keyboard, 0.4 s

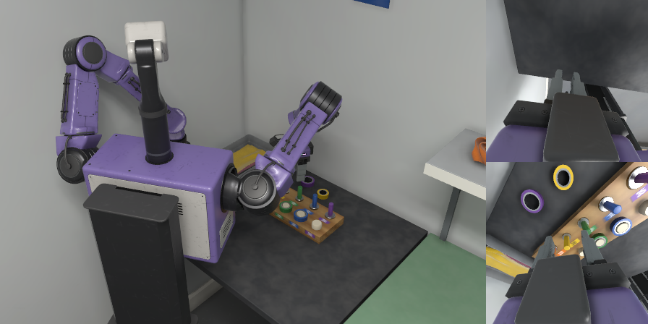R 175 1045 1430, 0 100 -1, 21 -1 -98, 54. L -227 991 1351, 0 100 0, 71 0 -70, 20. Base. Camera 1159, -1 57 82, 100 2 0

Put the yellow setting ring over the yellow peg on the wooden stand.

R> d57 f21 w6 q8
